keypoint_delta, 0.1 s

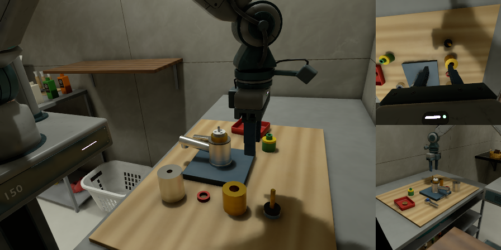R 109 243 435, -1 100 1, -41 0 -91, 48. Base. Camera 392, -4 40 91, 100 10 0

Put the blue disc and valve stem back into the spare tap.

R518518459501500500501500500 B500500500
